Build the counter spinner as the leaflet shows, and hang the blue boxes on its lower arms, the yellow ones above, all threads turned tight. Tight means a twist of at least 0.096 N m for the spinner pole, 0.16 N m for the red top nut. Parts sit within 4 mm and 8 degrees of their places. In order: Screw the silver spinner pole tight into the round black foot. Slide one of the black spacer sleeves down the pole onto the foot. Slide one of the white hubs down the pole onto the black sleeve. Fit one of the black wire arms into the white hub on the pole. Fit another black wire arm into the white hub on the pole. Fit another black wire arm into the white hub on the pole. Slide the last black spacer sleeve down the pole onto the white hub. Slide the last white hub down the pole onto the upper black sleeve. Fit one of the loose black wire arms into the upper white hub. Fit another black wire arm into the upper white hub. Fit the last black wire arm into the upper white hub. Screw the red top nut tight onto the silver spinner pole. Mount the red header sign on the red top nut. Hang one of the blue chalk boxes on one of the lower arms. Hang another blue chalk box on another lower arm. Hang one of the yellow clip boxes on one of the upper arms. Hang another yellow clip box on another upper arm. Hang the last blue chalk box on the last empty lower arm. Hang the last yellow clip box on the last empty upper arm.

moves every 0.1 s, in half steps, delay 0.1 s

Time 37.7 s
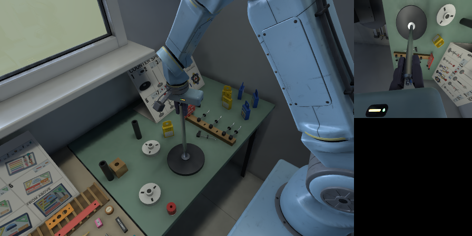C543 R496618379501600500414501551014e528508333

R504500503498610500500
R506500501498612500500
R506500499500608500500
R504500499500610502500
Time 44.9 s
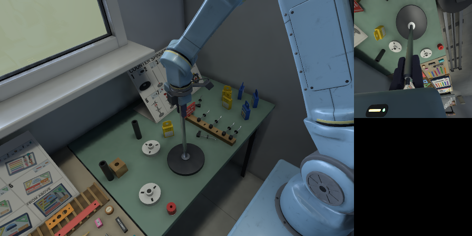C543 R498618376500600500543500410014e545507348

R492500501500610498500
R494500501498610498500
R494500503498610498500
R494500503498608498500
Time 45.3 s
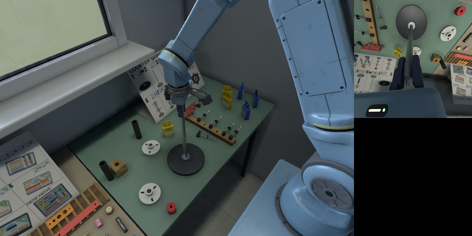C543 R497619376500600500451500413014e538506341

R495500503498610500500
R497500506498610500500
R497500506498610500500
R499500506498610500500
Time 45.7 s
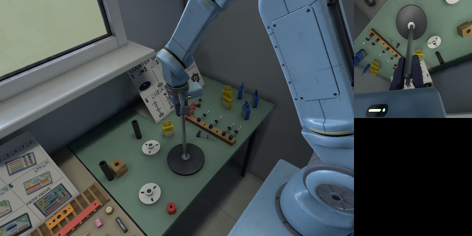C543 R496619378500600500405500469014e534507337

R499500506498612500500
R501500504498610500500
R503500505498610502500
R504500503498610502500
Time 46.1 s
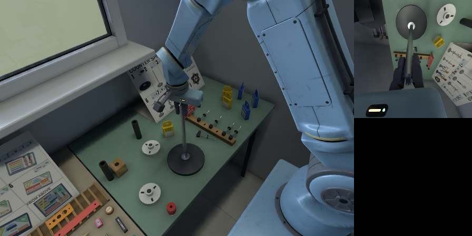C543 R496619379501600500419501559014e526508331

R504500503498610502500
R504500501498610502500
R504500499498612502500
R504500499500612502500
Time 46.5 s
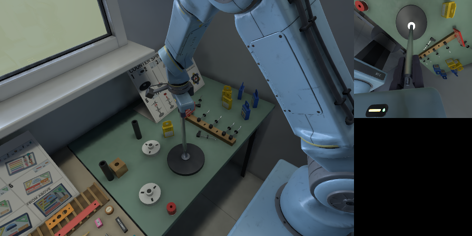C543 R498619380501600500480500598014e522510327

R505500497500610502500
R505500495500608502500
R503500494500610502500
R503500492500610502500
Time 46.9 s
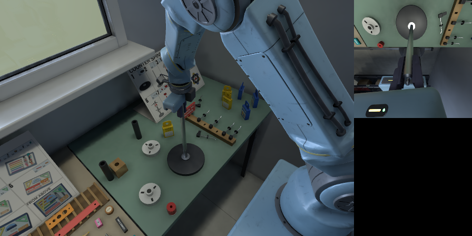C543 R499619380501600500559500580015e515513321

R501500490498596500500
R499500490498578500500
R499500494498544502500
R500500500
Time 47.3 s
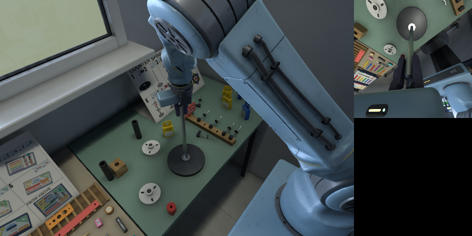C543 R500618378501600500598499522015e507518313

hold
hold
R500500500498502500513
hold
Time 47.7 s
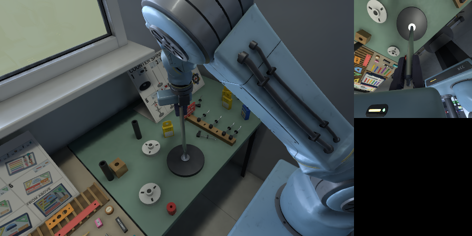C543 R499618378501600500599499516015e506518313

hold
hold
R502500500
R508500501
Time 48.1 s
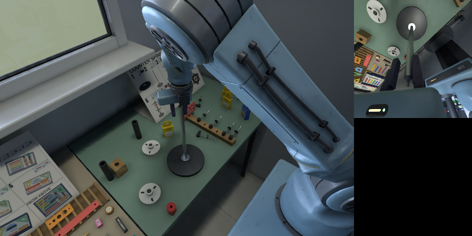C543 R500618378501600500599499515028e506518313

R510500501
hold
hold
hold
R500476500
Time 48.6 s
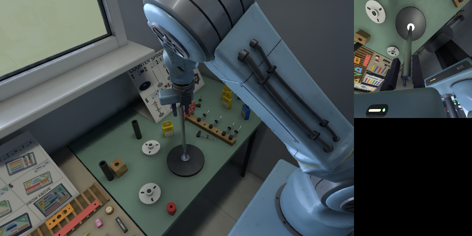C543 R501618378501600500599499515028e507518313

R500450500e517482478
R502434500e516482470
R497434504501498504500
R485444522500484518500
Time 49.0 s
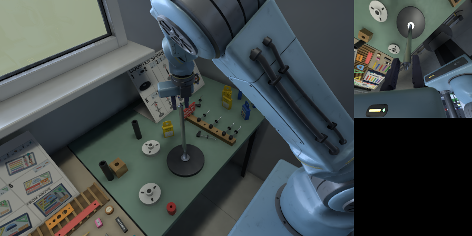C543 R501607379500600500599500515028e511513309

R474458545500470532500
R458486567504464543500
R445512577511460548517
R437536578520462545500
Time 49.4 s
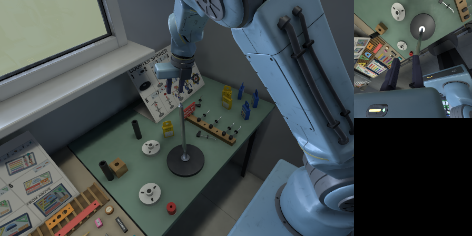C543 R495601387479598499592520533028e519509318

R435552576526464542500
R434562566531466539500
R438566556534470533500
R441568546536472529500
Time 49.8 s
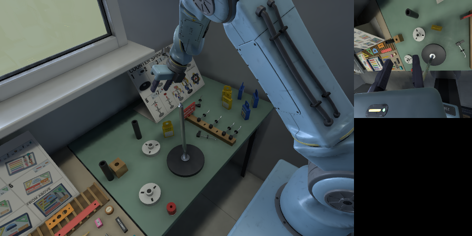C543 R481611403449586505569537562045e519516338

R444574541537474525500
R444578537537474523500
R440586528540472520500
R438594524544472518500
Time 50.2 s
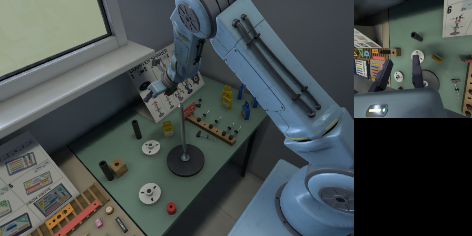C543 R468626412432572513547529583045e514528352

R437600517542472514500
R442598512539476509500e457602534
R451584505527484508500
R464564501514492504500
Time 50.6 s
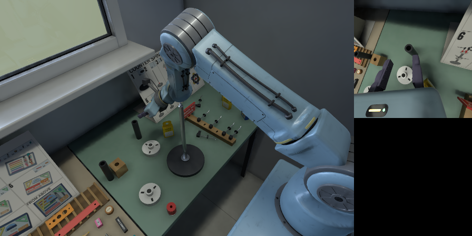C543 R453649416421559518525503597045e502553362

R478540499
R492518499
hold
hold
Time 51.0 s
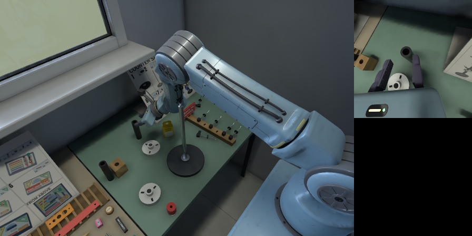C543 R449656417420557519523500597045e500558362

R500504500
R495524503
R491546505498502498500
R477548507
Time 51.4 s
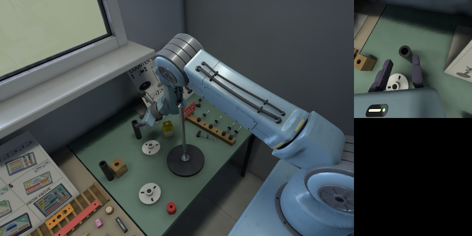C543 R449659417421558519523500597045e500560363

R463536507
R464526501
R472518496
R484508496
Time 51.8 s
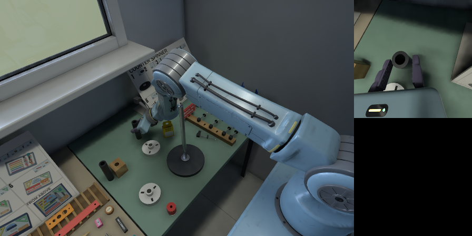C543 R441667418421558519524500597045e496571363

hold
hold
R502500500500500500460
R500500500500500500460
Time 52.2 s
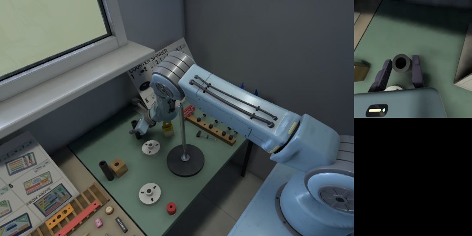C543 R441668417421558519524500597043e496571363

R500500500500500500460
R500500500500500500466
hold
hold
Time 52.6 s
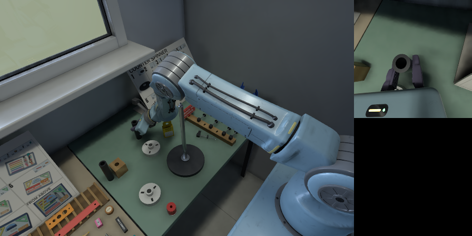C543 R441668417421558519524500597026e496571363

hold
R500490500
R500480500
R500476500
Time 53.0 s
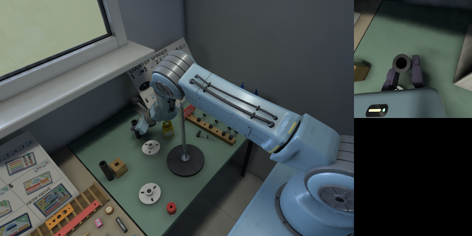C543 R441666417421558519524500597025e496570363

R500478500
R500488500
hold
hold
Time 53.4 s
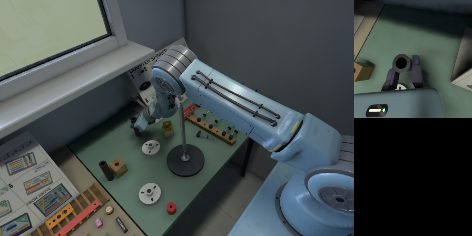C543 R441663417421558519524500597025e497567362

R506476497498496500500
R513450492498492500500
R527424483496488497500
R536412475496486497500
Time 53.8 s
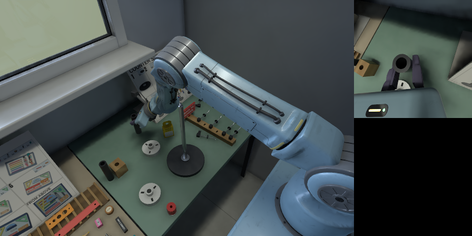C543 R443655416421559515520501598025e499562362

R547402468496484499500
R551402465496484499500e543408478
R554402463498484500500
R556402459498484500500
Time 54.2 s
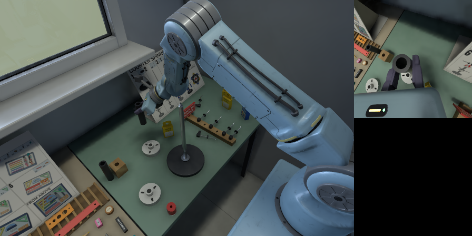C543 R453634409420560505509503600025e507542359

R560402460498482500500
R560406458498482500500
R561408456500482500500
R563406454500482500500
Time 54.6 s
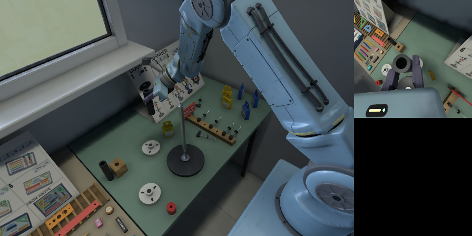C543 R466613400420559494496504600025e521523352

R565408453500482502500
R565412453502482502500
R567414451502482502500
R570420449502480502500
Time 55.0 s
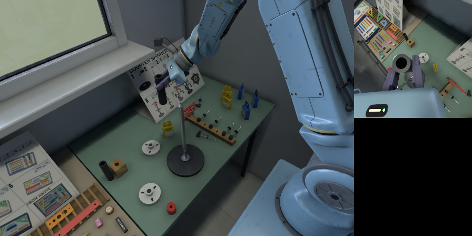C543 R480593390420558485483503599025e536508343

R565438453502482502500
R556462459502488500500
R534496474500492500500
R512522489
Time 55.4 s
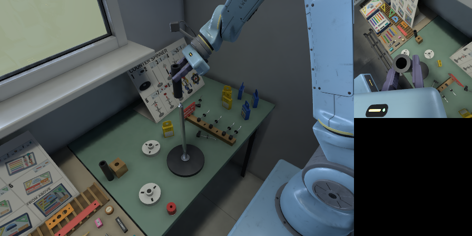C543 R494582380422557477472501596025e551499333

R500524500
hold
hold
hold
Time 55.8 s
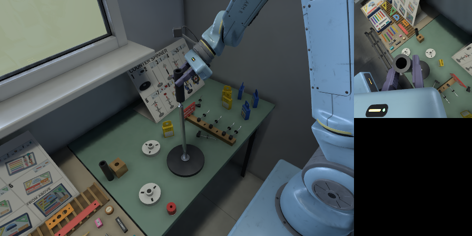C543 R494585380422557476472502596025e550500335

R499512496
R497526494
R497534495
R500538500
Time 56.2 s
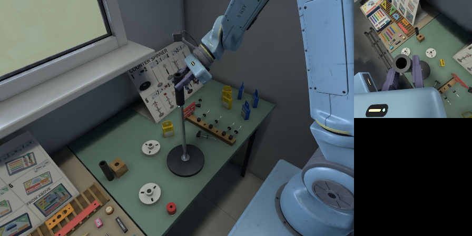C543 R493590379422557476472502596025e548501337

R502550500
R500564500
R500578500
R500586502
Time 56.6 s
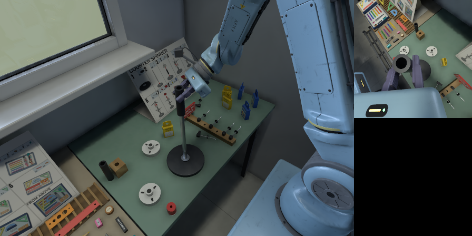C543 R493604379422557476471502596025e542507345

R500590502
R500592500
R500590500502502500500
R500590502e460564553
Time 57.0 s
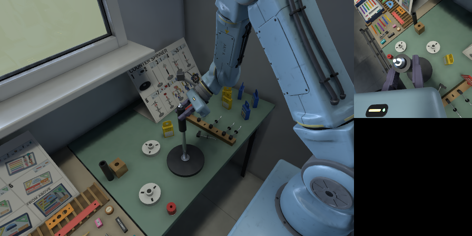C543 R494623379422557476472502596025e534519359

R500590502
R500590502
R500590502
R498590502
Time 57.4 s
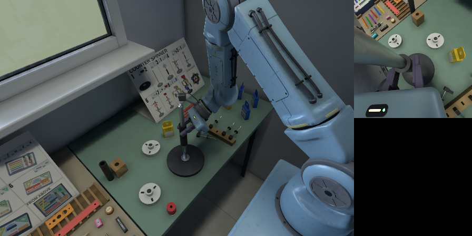C543 R494641378422557476472502596025e528531368

R500582502
R500570502
R500554502
R500536502502500500513
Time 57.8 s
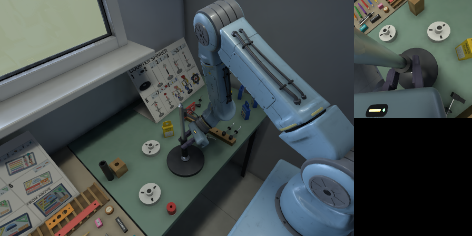C543 R494658378422557476472502596025e524547377

R500516502
hold
hold
hold
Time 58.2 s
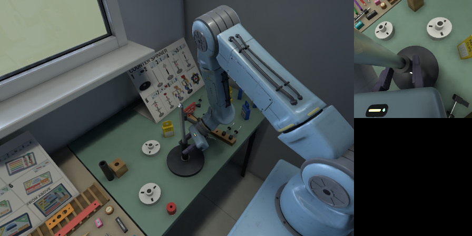C543 R494661379422557476472501596039e523551379

R497500504
R497500508
hold
R500500502
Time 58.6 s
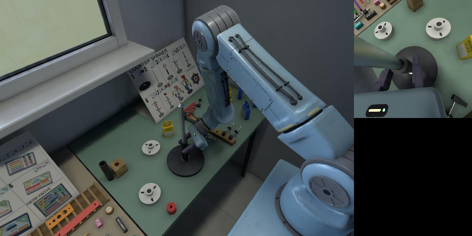C543 R493661380422557476472501596039e523551379

hold
hold
R519486507
R539472513500498500500
R552460519500492502500
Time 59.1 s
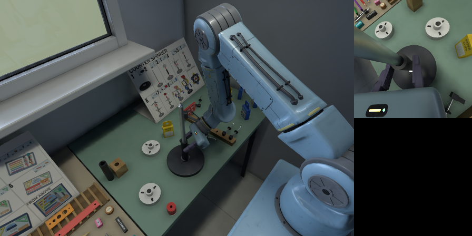C543 R496659381422557476472501596039e524550379

R547458527503484506500
R516464543508466513500
R482474556511448520500
R450490552514438518500
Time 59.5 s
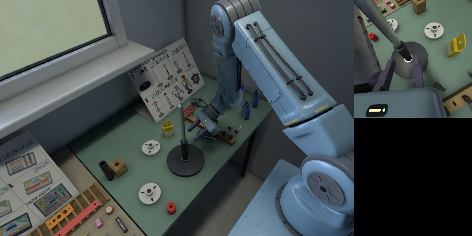C543 R501650390424552460449492586039e535547384

R433500535514436514505
R420508509517436508500
R415514490518436504500
R414520464518438500500
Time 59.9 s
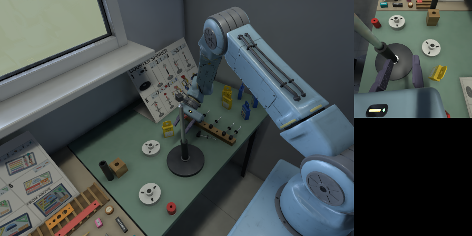C543 R487651394444552436419480555043e530554385

R417524444516438498500e415536458
R421526428515440494500
R427530415516442490500
R437530404512444488500
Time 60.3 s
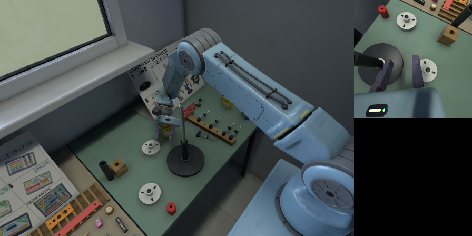C543 R467658379484563424402480503044e508565373

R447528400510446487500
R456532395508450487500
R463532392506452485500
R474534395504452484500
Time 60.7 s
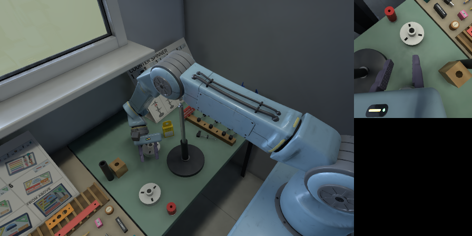C543 R457664356521567429407491464044e492572357

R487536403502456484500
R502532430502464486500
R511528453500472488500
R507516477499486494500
